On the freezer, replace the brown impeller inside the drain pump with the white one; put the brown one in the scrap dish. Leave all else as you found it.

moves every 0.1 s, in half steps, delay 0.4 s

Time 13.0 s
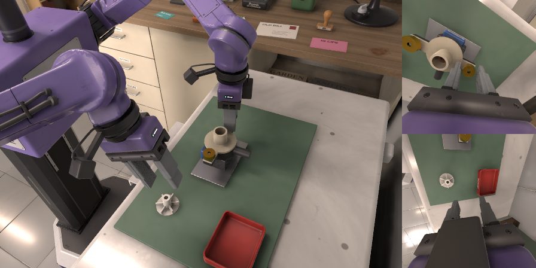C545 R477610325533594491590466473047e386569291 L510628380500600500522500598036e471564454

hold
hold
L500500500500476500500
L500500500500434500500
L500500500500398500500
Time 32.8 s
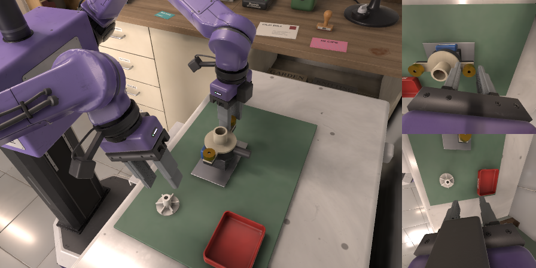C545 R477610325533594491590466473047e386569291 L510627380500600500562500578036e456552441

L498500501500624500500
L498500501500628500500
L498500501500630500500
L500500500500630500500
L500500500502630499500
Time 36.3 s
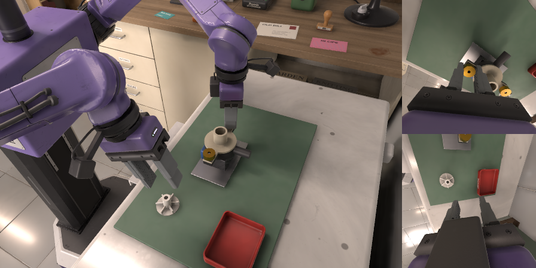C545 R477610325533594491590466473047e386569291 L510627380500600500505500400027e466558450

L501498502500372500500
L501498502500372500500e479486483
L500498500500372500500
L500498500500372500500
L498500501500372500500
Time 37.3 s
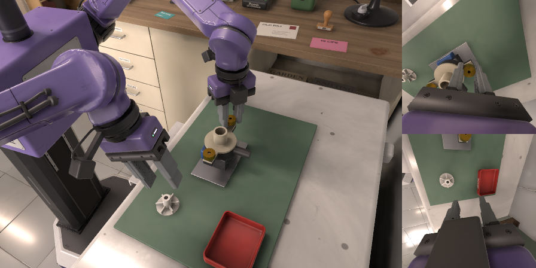C545 R477610325533594491590466473047e386569291 L510627380500600500588500547027e459553444

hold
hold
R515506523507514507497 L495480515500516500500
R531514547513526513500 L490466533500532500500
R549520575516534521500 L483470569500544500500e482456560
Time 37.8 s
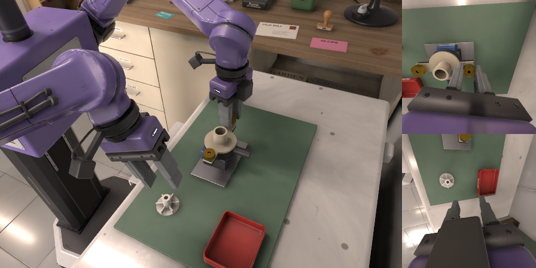C545 R477610325533594491590466473047e386569291 L510626380500600500565500576027e456551442

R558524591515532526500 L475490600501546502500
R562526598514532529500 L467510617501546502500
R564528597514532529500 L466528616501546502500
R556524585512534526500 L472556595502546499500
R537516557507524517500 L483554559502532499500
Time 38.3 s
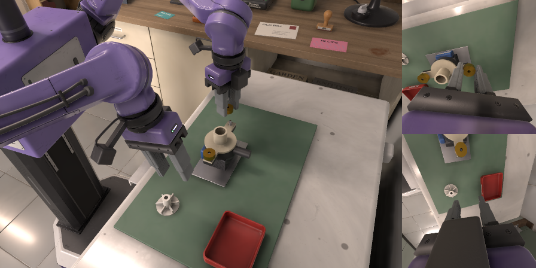C545 R483613334523597494587477457044e395566295 L508622388500600499579500562028e455547448

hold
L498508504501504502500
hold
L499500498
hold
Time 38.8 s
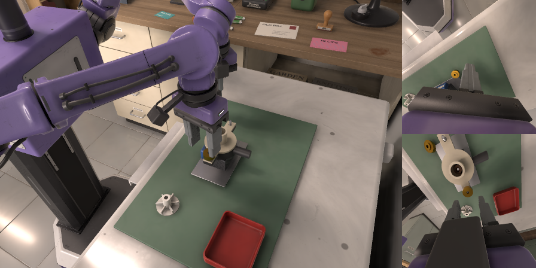C545 R495618353502600499578497437044e418566313 L503630409501600499594500534000e452541467

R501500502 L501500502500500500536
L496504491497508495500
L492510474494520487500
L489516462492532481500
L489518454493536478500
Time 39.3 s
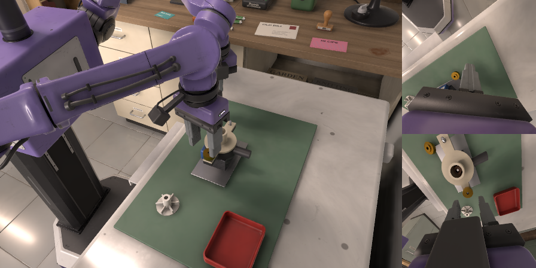C545 R495618352503600499577497437044e419566314 L502631409500600500594500534000e453542467

L488518453493538478500
L488518453490538478500
L488518453490538478500
L488518453490536478500
L490514463493528483500
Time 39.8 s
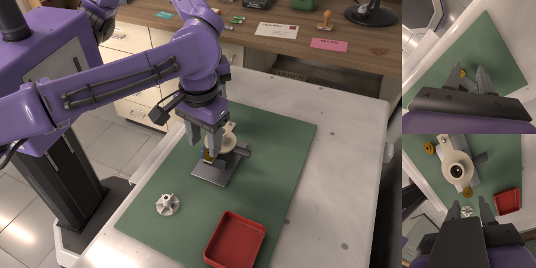C545 R495618352503600499577497437044e419566314 L501633402511599495598490515036e452541467

hold
hold
hold
hold
hold
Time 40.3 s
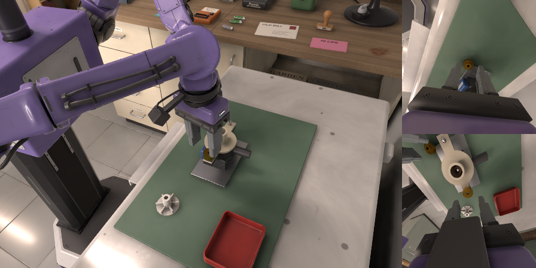C545 R495618352503600499577497437044e419566314 L498637392523596484596475490036e451541464

L503514498500500500496
L507528496
L508534495
L507528496
L503516498
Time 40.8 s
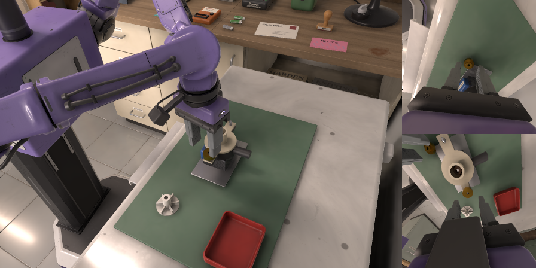C545 R495618352503600499577497437044e419566314 L498637392524596483596474490033e451541464

hold
L500502500
L500500500500500500468
hold
hold
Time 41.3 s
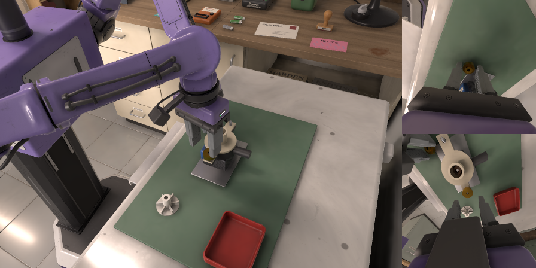C545 R495618352503600499577497437044e419566314 L500643391524596483596474489032e454543461

hold
L500496500
L497482502
L495466503
L492452505
L492446505
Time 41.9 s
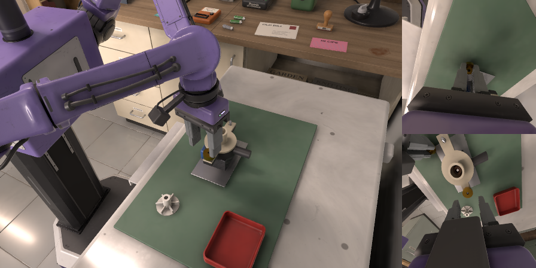C545 R495618352503600499577497437044e419566314 L500643391524596483596474489015e454543461

L493442504
L495446503e478484517
L497464502
hold
L500496500
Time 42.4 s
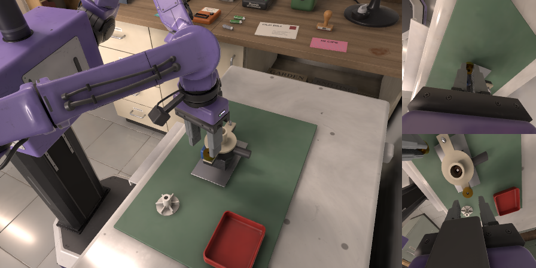C545 R495618352503600499577497437044e419566314 L498635392524596483596474489015e451541465

hold
hold
R493492497516500499503 L497484492484504501500
R486484493532500498500 L492468484469508501500
R481478489544500498500 L490458478458510501500
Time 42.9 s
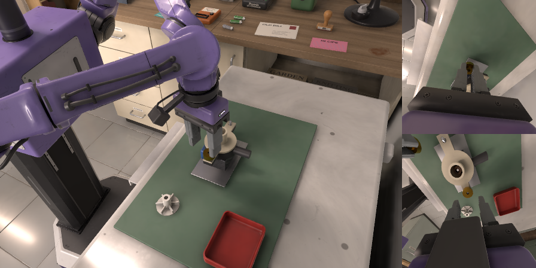C545 R495618352503600499577497437044e419566314 L498629392524596483596474489015e448539467

R477476491545498499500 L489456476455512501500
R479476490545498499500 L490460478456512502500
R479476490545498499500 L490460478456512502500
R481476489547498498500 L489462476456510502500
R480474492547498498500 L486462475456510502500
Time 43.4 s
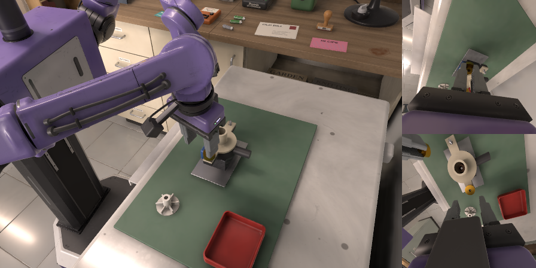C545 R493615351504598518577509437047e415569308 L497623389522591465596473490015e450539475

R480474492547500498500 L486464475458512501500
R482476495545500499500 L486466475458512501500
R484478498545500499500 L486466475456512502500
R485478503546498496500 L484468475456512502500
R486478504546498496500 L482468473456512502500
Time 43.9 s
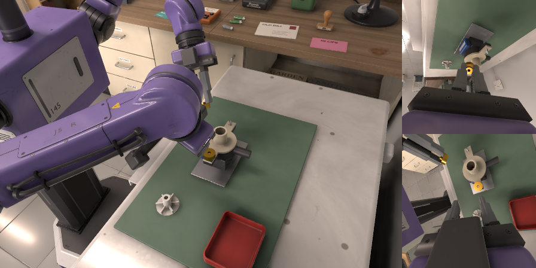C545 R488610349505586552579529445047e408577297 L494614384516574435595471491015e454547492

R487480506547498498500 L480468470456512502500
R489482509545498499500 L478470467456512502500
R492484513545498499500 L478472467456510502500
R492486517547500498500 L476476468455510501500
R493486522547500498500 L475478469455512501500
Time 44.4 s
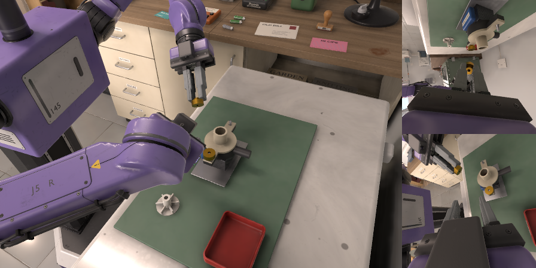C545 R484605349506562578580544459047e401586290 L491607378508548413595470492015e462562504

R494488523547500498500 L474482467456512502500
R498488526544498498500 L476486468459510503500
R500492529544498498500 L484490479471506503500
R500494529544498498500 L492496491484504501500
R498496523531500499500
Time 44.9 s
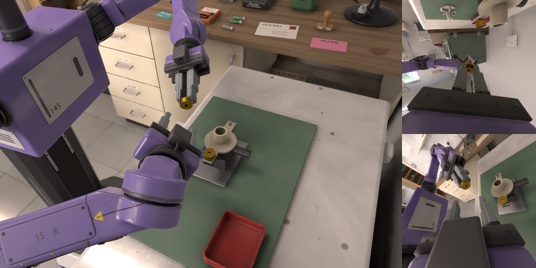C545 R483601352506530595581555478047e398596287 L485601370499516401595469494015e471584507

hold
R499498503504500499500
hold
hold
R502502521500500500494
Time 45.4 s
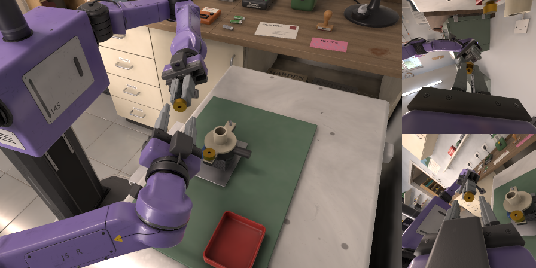C545 R482600358505501600582558496047e398604287 L483600367495500400595469496015e474605505

R501502538
R502502547 L500498500
R501500538
R500500522
hold
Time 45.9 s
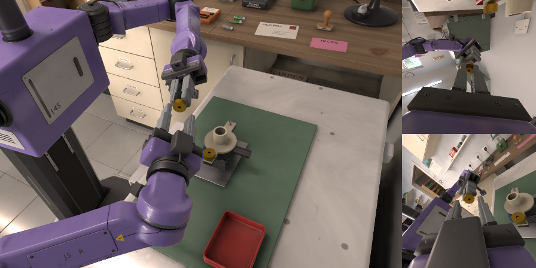C545 R483600360505500600582558496041e398605287 L483600366495500400595469495015e474605505

hold
R500500500500500500460
hold
hold
hold
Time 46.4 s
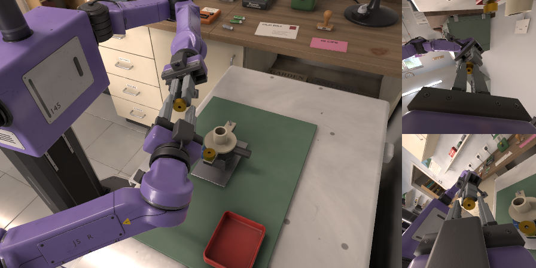C545 R483600366505500600582558496041e400605288 L483600366495500400595469495015e474605504

hold
hold
L500500500500500500517
hold
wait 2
L498500516
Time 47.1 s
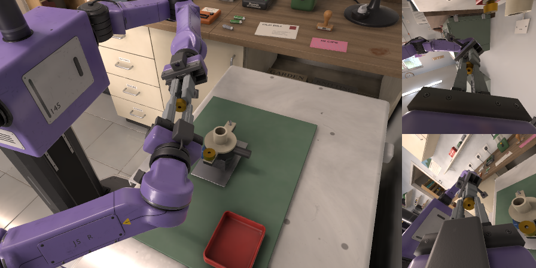C545 R483600366505500600582558496027e400605288 L483600366495500400595469496018e474604504

L501500542
L502500565506498498500
L503502577516494499500e455464570
R503504512491500501500 L504502579528490499500e447430568
R508514531477500501500 L507504577537488497500e445418558
R515524548462500501500e532470515 L515506574539486498500e443424552
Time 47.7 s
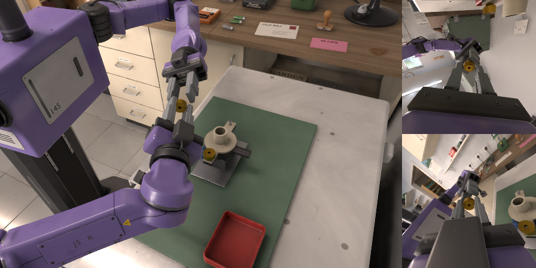C545 R483600366505500600582558496027e400605288 L483600371495500400595469496032e473605507

R518530557455500501500 L525508575542486499500e451450539
R520532559453500502500 L534510571542484499500e463468527
R518530557453500502500 L541510562542484499500
R517530556453502502500 L548512555542484499525
R519530554455502501500 L555514550542486499500
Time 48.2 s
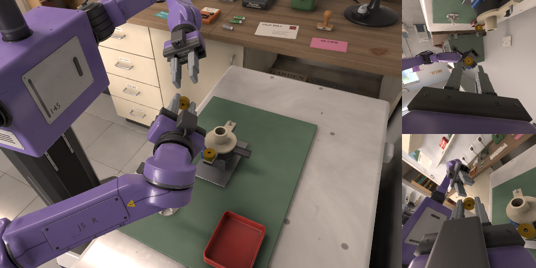C545 R485603372504515599581557488027e402602289 L485601388504523403595468496032e461592521

R519530554455500501500 L562514550542486499500
R520530552453500502500 L565514551542486499500
R517530548453500502500 L565514551542484499500
R515530545453502502500 L565514551544484498500
R514532543455502501500 L565512551543484496500
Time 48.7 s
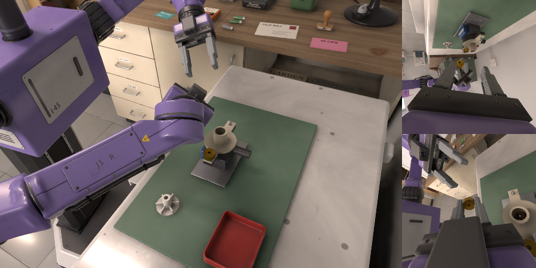C545 R489610385504549587580550468027e412591296 L495604402515553417595469497057e456586525

R515536545455500501500 L565512551541486497500
R515540545456500502500 L565512551542486499500
R515544545454500504500 L565512551542486499500
R516546542455500501500 L566510553542484499500
R514548539455500501500 L563510552541484497500
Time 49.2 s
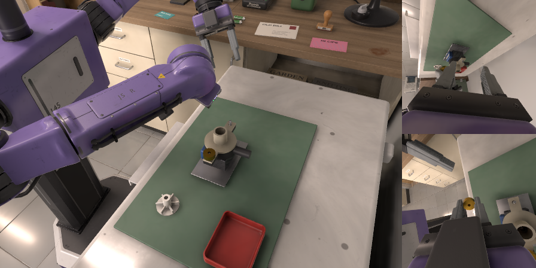C545 R493617396503577564580537452027e422578310 L510607413525577440595468498057e458579520

R512548533455500501500 L563508552541486497500
R510550527455500501500 L560508551541486497500
R509554518455500501500 L548506540534488497500
R507556510455500501500 L529504522
R502546503465500501500
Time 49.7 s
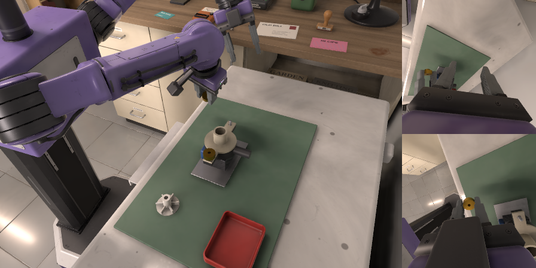C545 R496628405501594533579520442027e431570331 L525609425530591471595468498057e461570512

R500526500478500500500
hold
L498500497
hold
hold
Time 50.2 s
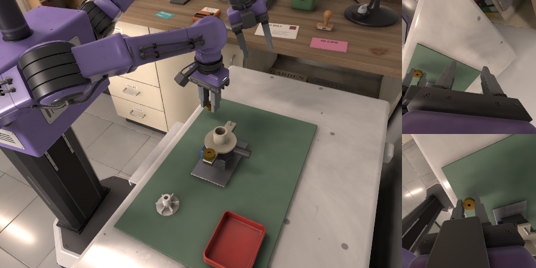C545 R498639409500600502579501439027e435570353 L533610432533594490594467499057e463564504

R499514503
R499528503
R500534500
R500526500502500499518
R500514500
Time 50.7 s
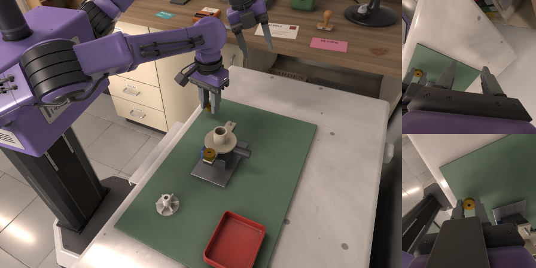C545 R498640408500600500579500439027e435570355 L532610432533594490594467498057e463564504

hold
hold
R500494500
R499472498
R499442496500502500500
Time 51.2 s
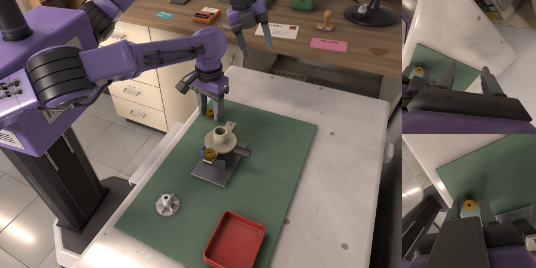C545 R498645409500600500579500439045e436573354 L532610432533594489594467498057e463564504

R500414481500514500500
R499400462500526500500
R498404435500534500500
R498418413501536502500
R497436397499538503500
R497448387499538503500
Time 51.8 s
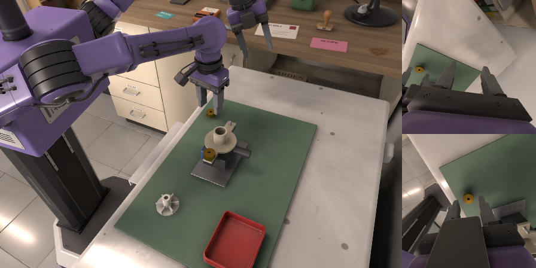C545 R498637408500600500578500437045e434569354 L532610432533594489594467498057e463564504

R497462382498538501500
R496476378500536500500
R495492376500536500500
R498502377500538500500
R498514391498538501500
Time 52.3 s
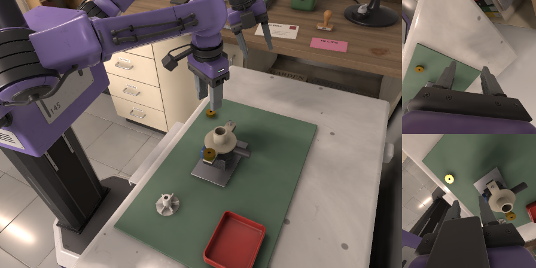C545 R498619388500600500557500418045e428559342 L532610432533594489594467498057e463564504

R499518415498534501500
R498516449498524501500e488500482
hold
hold
hold
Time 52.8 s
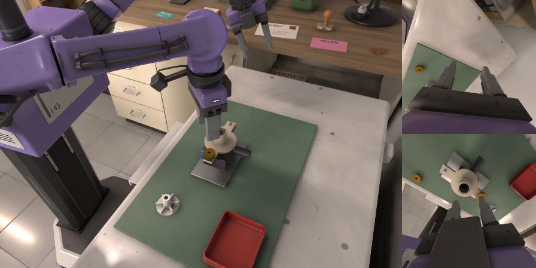C545 R497617361500600501530501405045e420557326 L532610432533594489594467498057e463564504

hold
R502518499500496500496 L489500476501516502500
R502538499500494500500 L475500452499532503500
R502550499500492500500 L465500432498544504500
R500548500500492500500 L462500427496546505500
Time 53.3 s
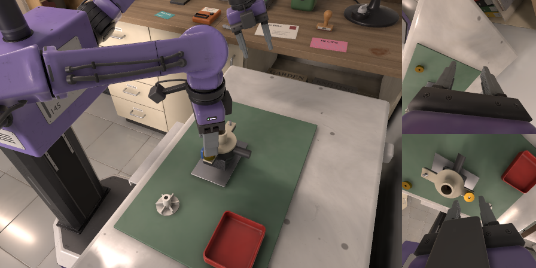C545 R497619355500600500520500402045e419557324 L532610432533594489594467498057e463564504

R500532500 L462500427495546503500
L464500435497550499500
L477500458508570490500
R498500501500498500460 L490498481517594479500
L497500495525608472500
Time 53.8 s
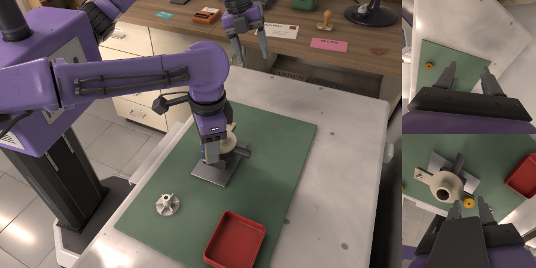C545 R497626355500600500524500403041e420560323 L527610422528594482592468477057e465564501

L500500500528614470500
R500500500500500500500 L500500500530616469500
R500500500500492500500 L500500500530616469500
R500500500500454500500 L499500503527616468500
R500500500500410500500 L499500503527616468500
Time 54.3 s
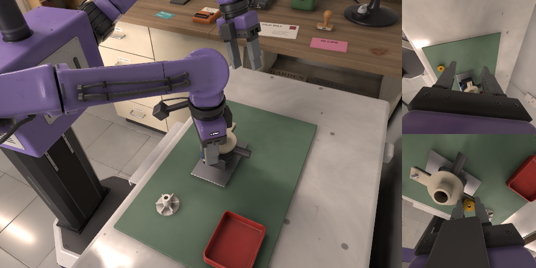C545 R497628355500600500526500403027e421560322 L522610413523594475560466427057e467565499

R500500500500380500500 L500500500528616470500
R500500500500370500500 L499500498526610471500
R500500500500368500500 L499500498518576481500
R500500500500368500500 L500500500510538489500
R500500500500368500500
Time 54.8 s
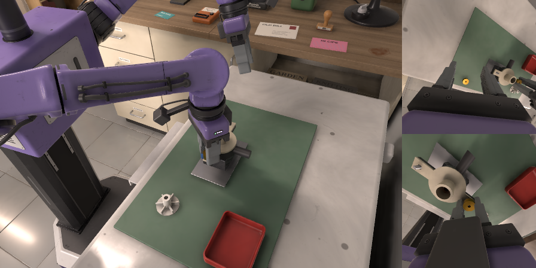C545 R497628355500600500549500413027e421561322 L522610413523594475470482406057e467565499

R500500500500368500500
R500500500500368500500
R500500500500368500500
R500500500500368500500
R500500500500368500500
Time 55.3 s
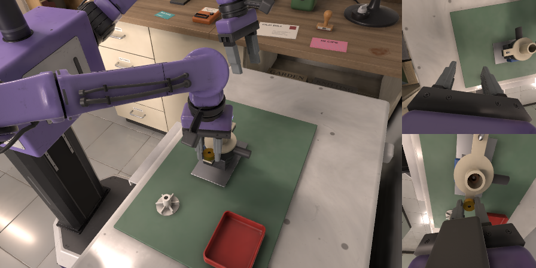C545 R497628355500600500600500497027e421563320 L522610413523594475426500433057e467565499

R500500500500368500500
R502500499500368500500
R503500501500368500500
R501500502500368500500
R501500502500368500500
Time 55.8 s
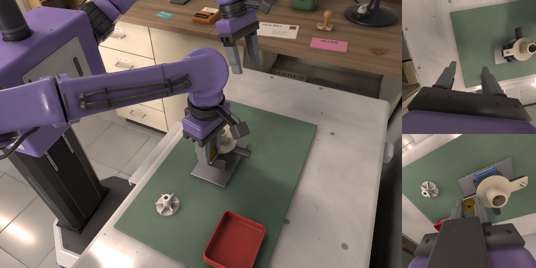C545 R497628355500600500554500584027e421564319 L522610413523594475426500433057e467565498

R501500502500368500500 L501500502
R501500502500368500500
R501500502500368500500e499498503
R501500502500368500500
R501500502500368500500
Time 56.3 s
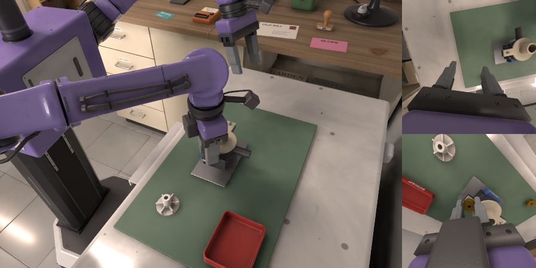C545 R497628355500600500455500589027e422565318 L522610413523594475426500433057e467565498

R501500502500368500500
R501500502500368500500
R501500502500368500500
R501500502500368500500
R501500502500368500500
